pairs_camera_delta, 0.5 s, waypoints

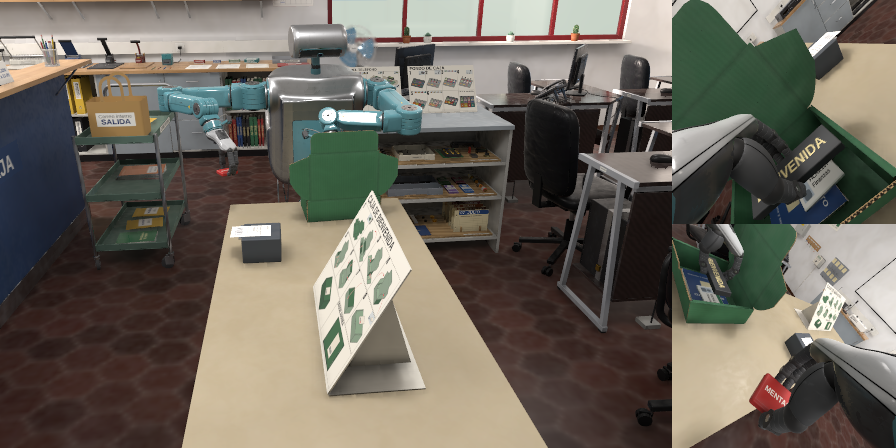R -358 -180 1854, 0 92 39, 63 30 -72, 40, tips 15 8 124, 21 63 126, 4 63 126. L -22 -145 1908, 0 92 39, -17 -38 91, 35, tips 15 -16 125, 21 -65 126, 4 -66 126. Base. Camera 715, 0 -92 -39

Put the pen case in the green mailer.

R: position x=+1 y=+0 z=+0 rotation rx=-0.1 ry=+0.3 rz=+0.2 grip=-15 thumb thumb_x=+1 thumb_y=+14 thumb_z=-1 index index_x=+0 index_y=-7 index_z=-3 middle middle_x=-1 middle_y=-5 middle_z=-2 | L: position x=+3 y=+56 z=+14 rotation rx=-1.1 ry=-0.3 rz=-0.6 grip=-15 thumb thumb_x=+1 thumb_y=-13 thumb_z=-2 index index_x=+0 index_y=+7 index_z=-2 middle middle_x=+0 middle_y=+4 middle_z=-2 | base forward=+0 left=+0 turn_left=+0.0
